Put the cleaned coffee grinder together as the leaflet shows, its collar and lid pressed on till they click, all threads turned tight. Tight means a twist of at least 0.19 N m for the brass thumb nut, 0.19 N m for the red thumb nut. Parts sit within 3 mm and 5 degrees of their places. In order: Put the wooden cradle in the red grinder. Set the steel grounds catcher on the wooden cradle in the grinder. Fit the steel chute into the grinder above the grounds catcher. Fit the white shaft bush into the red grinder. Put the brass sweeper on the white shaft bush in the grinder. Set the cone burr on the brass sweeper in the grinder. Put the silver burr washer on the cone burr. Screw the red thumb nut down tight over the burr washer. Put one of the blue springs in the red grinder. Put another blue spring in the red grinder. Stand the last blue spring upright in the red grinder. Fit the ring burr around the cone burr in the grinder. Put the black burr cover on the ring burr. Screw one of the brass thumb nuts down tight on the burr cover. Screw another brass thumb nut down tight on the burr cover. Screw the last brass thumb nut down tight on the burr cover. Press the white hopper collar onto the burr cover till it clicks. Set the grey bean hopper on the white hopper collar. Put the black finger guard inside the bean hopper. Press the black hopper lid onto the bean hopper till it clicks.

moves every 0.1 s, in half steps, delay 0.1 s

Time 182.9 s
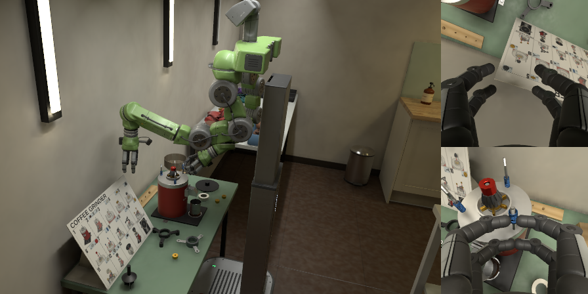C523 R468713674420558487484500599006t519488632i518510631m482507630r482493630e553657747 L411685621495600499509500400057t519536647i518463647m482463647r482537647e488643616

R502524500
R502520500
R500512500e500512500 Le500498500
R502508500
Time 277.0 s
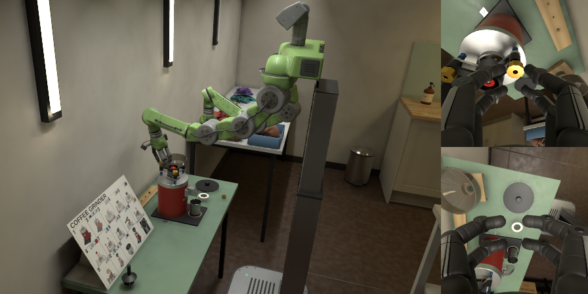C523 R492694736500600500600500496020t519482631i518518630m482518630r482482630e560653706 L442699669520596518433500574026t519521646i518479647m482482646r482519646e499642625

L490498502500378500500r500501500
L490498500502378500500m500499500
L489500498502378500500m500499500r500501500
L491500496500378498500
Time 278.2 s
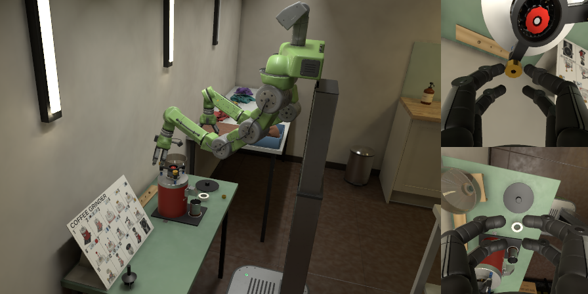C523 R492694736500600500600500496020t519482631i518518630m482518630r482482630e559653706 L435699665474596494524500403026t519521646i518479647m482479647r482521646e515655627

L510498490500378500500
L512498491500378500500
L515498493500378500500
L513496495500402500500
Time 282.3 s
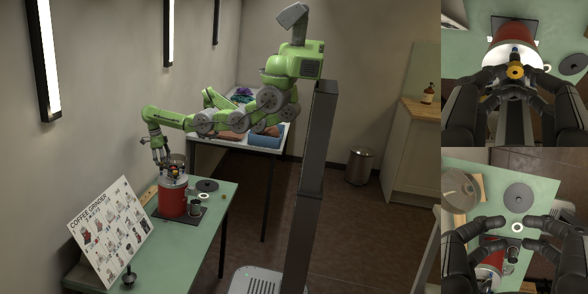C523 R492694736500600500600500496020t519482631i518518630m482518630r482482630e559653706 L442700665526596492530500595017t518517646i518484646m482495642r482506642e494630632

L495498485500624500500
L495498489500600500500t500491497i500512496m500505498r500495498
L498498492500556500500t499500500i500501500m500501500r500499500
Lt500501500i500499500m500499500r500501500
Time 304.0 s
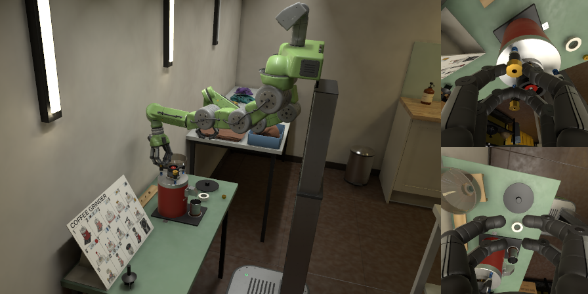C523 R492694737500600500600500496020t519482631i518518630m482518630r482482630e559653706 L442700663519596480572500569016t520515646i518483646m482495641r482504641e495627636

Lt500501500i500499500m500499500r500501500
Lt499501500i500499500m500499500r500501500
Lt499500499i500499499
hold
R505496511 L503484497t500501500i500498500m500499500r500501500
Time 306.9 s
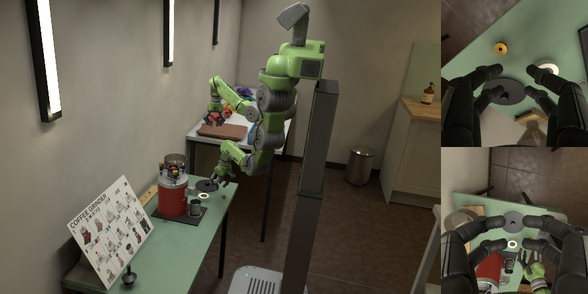C523 R501686770500600500600500496020t519482631i518518630m482518630r482482630e555645720 L514748702482597519427500432033t518524646i518475646m482476646r482524646e551671619

L516518507502478502500
hold
hold
L500498498
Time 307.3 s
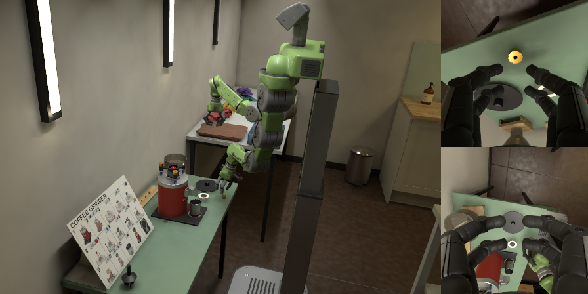C523 R501686770500600500600500496020t519482631i518518630m482518630r482482630e555645720 L518753704477596515443500418033t518524646i518475646m482476646r482524646e551671623

hold
L500500500
L500502500
L500500500
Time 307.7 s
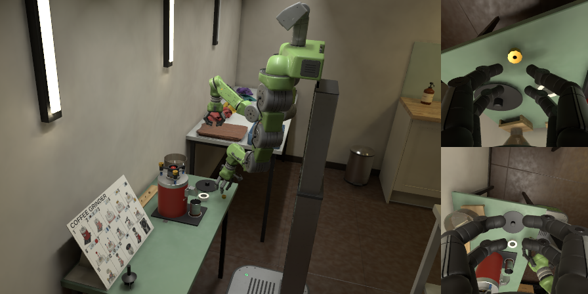C523 R501686770500600500600500496020t519482631i518518630m482518630r482482630e555645720 L518753704478596516443500418033t518524646i518475646m482476646r482524646e551671623

hold
hold
L502518498
L502536498t500498500i500502500m500501500r500498500
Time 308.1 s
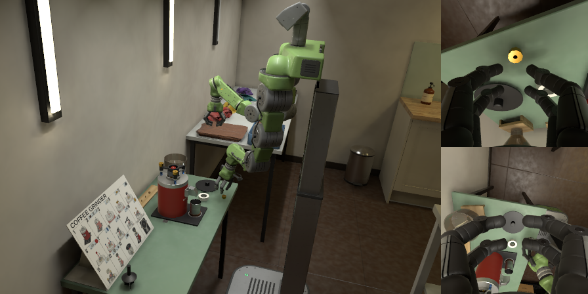C523 R501686770500600500600500496020t519482631i518518630m482518630r482482630e555645720 L518754704478596516443500418033t518524646i518475646m482476646r482524646e551671623

L501544496500498500500t500497499i500505499m500505499r500495499
L502536498t500499500i500501500m500501500r500499500
L502522498t500496500i500506499m500506499r500494499
Lt500491498i500513496m500513496r500487496
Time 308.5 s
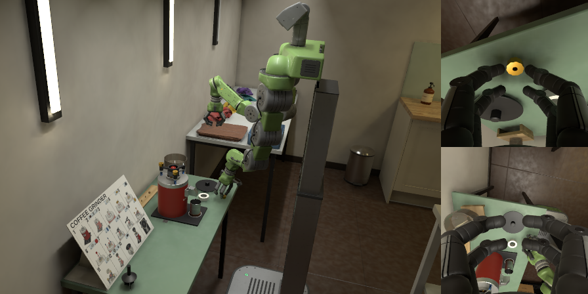C523 R501686770500600500600500496020t519482631i518518630m482518630r482482630e555645720 L518762704478596515444500417028t518522646i518478646m482479646r482522646e550670626

Lt500501501i500499501m500499501r500501501
Lt500502501m500498502r500502502
Lt500501500i500498501m500496502r500504502
Lt500493498i500509498m500508498r500492498
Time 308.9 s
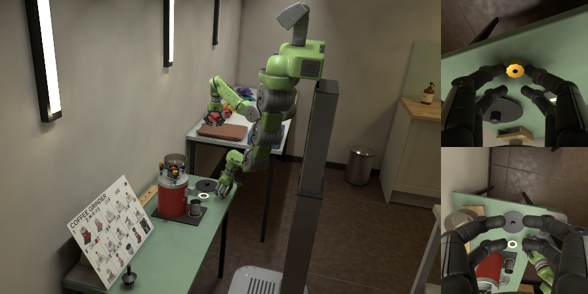C523 R501686770500600500600500496020t519482631i518518630m482518630r482482630e555645720 L518763704478596515444500417026t518521647i518479646m482481646r482519646e550670627

Lt500487495i500518493m500518493r500482493
Lt500500501i500499501m500502501r500498501
Lt500497499i500506498m500502500r500498500
Lt500490497i500515495m500506498r500494498
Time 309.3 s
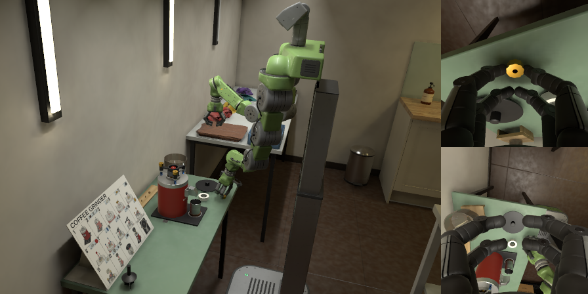C523 R501686770500600500600500496020t519482631i518518630m482518630r482482630e555645720 L518763704478596515444500417021t518519646i518482646m482491644r482510644e550670627

Lt500485494i500522491m500516492r500484492
Lm500514493r500486493
Lt500484494i500522491m500513494r500487494
Lm500512494
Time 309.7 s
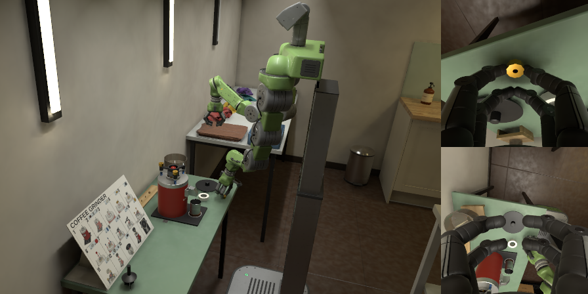C523 R501686770500600500600500496020t519482631i518518630m482518630r482482630e555645720 L518763704478596515444500417018t518517646i518484646m482494642r482506643e550670627

hold
hold
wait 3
L503498497
hold
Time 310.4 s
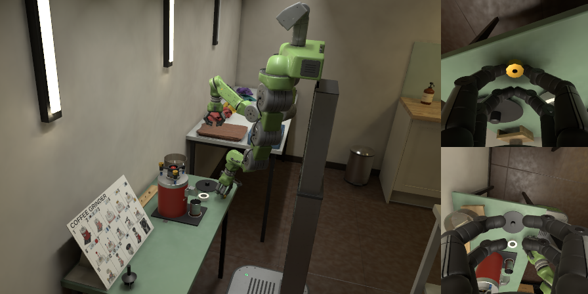C523 R501686770500600500600500496020t519482631i518518630m482518630r482482630e555645720 L518763704478596515444500417018t518517646i518483646m482494643r482505643e550670627

L502498498
hold
hold
L499474496500496500500
L492448492500488500500
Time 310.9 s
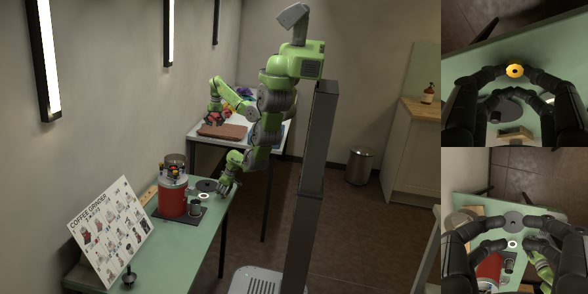C523 R501686770500600500600500496020t519482631i518518630m482518630r482482630e555645720 L518763704478596515444500417018t518517646i518483646m482494643r482505643e550670626

L475426481500462500500
L456416467500434500500
L444408461500416500500
L439404458498408500500
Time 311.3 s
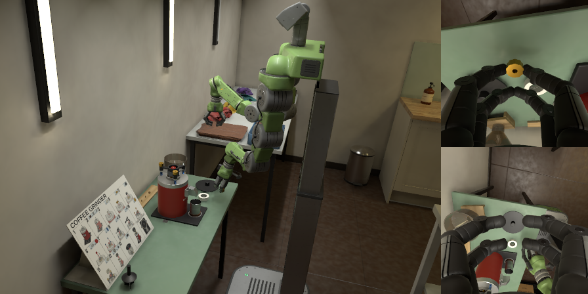C523 R501686770500600500600500496020t519482631i518518630m482518630r482482630e555645720 L513749700475596510466501406018t518517646i518483646m482494643r482505643e551671622

L437404459498406500500
L437404459498406500500
L437404459498406498500
L437404459498406498500
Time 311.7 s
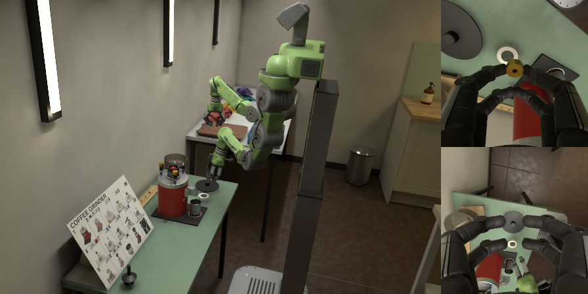C523 R501686770500600500600500496020t519482631i518518630m482518630r482482630e555645720 L500730692474596493530501405018t518517646i518483646m482494643r482505643e547668625

L437406457498406500500
L435406457498406500500
L433408456498406498500
L431410456498406498500
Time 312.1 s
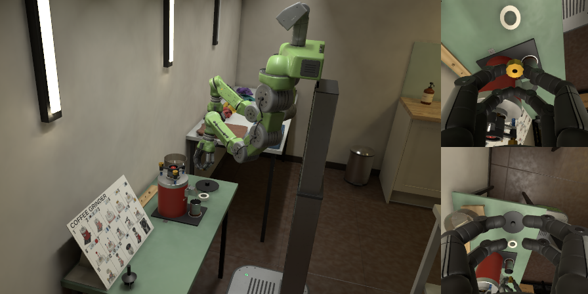C523 R501686770500600500600500496020t519482631i518518630m482518630r482482630e555645720 L486710683484596479582501443018t518517646i518483646m482494643r482505643e537661632

L428422455498408498500
L428440453498412500500
L441470456498430500500
L459498464498454500500
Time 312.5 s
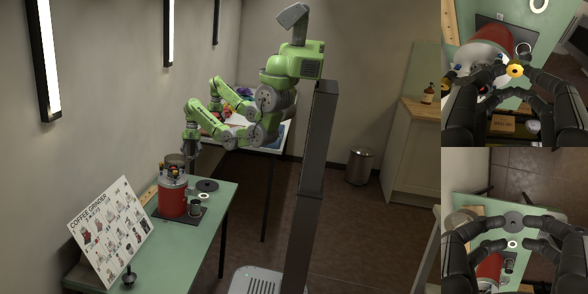C523 R501686770500600500600500496020t519482631i518518630m482518630r482482630e555645720 L472695674501596473600500505018t518517646i518483646m482494643r482505643e523648635

R503498497 L479506480498476500500
hold
L502498498
hold
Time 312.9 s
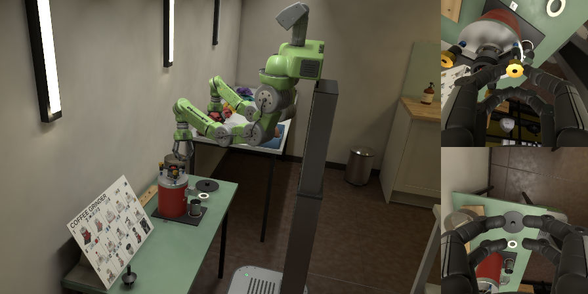C523 R501686770500600500600500496020t519482631i518518630m482518630r482482630e556645720 L466695670508596473596500527018t518517646i518483646m482494643r482505643e518645635

hold
L503500495
L503504493
L503510495
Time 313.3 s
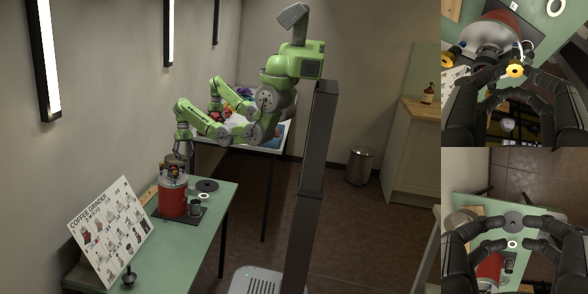C523 R501686770500600500600500496020t519482631i518518630m482518630r482482630e556645720 L466695670507596473596500527018t518517646i518483646m482494643r482505643e518646635

L503514497
L503516497
L502514498
L502508498
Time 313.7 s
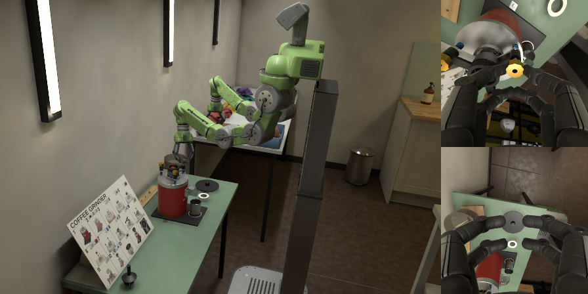C523 R501686770500600500600500496020t519482631i518518630m482518630r482482630e556645720 L466698669507596473596500527018t518517646i518483646m482494643r482505643e519648635

hold
hold
L495500497502550500500
L491500496502600500500m500511495r500489495
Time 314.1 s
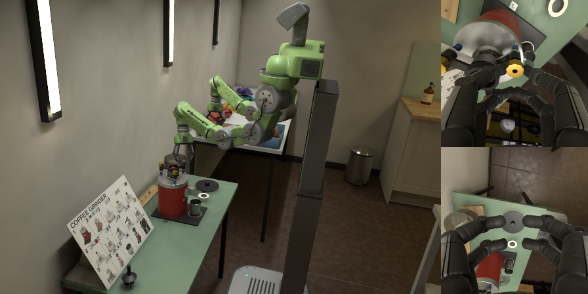C523 R501686770500600500600500496020t519482631i518518630m482518630r482482630e555645720 L466699669507596473596500527018t518517646i518483646m482494643r482505643e519649635

L489500498500624502500
L490500502500626502500i500521492e540520477
L491500506500626500500
L494500508500624500500t500486494i500520492m500510495r500490495
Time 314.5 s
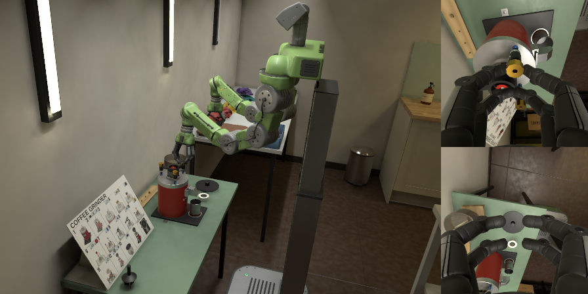C523 R501686770500600500600500496020t519482631i518518630m482518630r482482630e556645720 L463699670486596477587500450018t518517646i518483646m482494643r482506643e526653631

L496502509500624502500t500487495i500519492m500509496r500491496
L498500511500624502500t500488495m500508496r500492496
L502500510500624500500i500518492
L506502509500624500500i500518493
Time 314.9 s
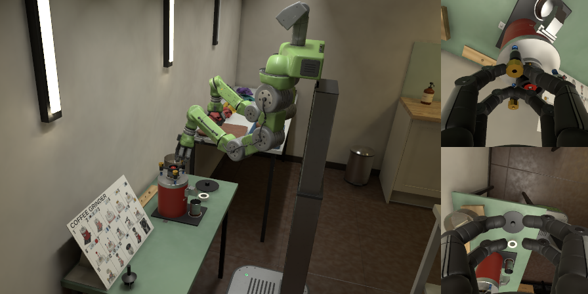C523 R501686770500600500600500496020t519482631i518518630m482518630r482482630e555645720 L461699673473596496515500401018t518517646i518483646m482494643r482506643e532657624

L508502508500626500500m500507497r500493497
L512500508502626500500
L513500505502624500500
L515500503500624500500
